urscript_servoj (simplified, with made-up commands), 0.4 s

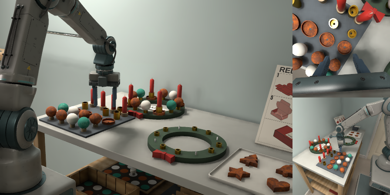R joints -23 19 -17 108 6 53 -27, 514 72 90, 1 0 -100, 51 -86 1, 61. Torso joints 394. Base. Camera -449 -787 491, 79 55 -28, 58 -82 3
servoj([-0.4003, 0.3326, -0.2906, 1.8931, 0.1123, 0.9257, -0.4770])
rq_move(114)
set_torso([0.394])
set_base([0.000, 0.000, 0.0000])

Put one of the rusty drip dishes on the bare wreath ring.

servoj([-0.3853, 0.4365, -0.2966, 1.9164, 0.1651, 0.8050, -0.5827])
set_base([0.000, 0.000, 0.0006])
